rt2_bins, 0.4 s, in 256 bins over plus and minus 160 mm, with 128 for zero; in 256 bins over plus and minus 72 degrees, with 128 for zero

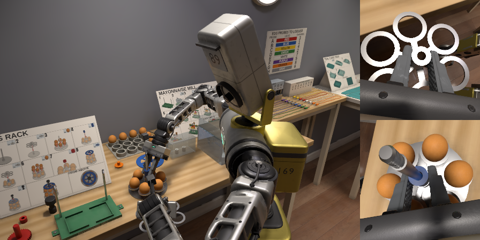R 391 -162 957, 32 52 -79, 85 -53 0, 23. L 304 92 988, 3 -72 -70, -100 -3 0, 23. Base. Camera 197 770 1617, 6 -91 -41, -100 -7 0

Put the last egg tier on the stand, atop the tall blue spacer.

0 128 128 128 128 128 128 162 128 128 128 128 128 128 255 128 128 128
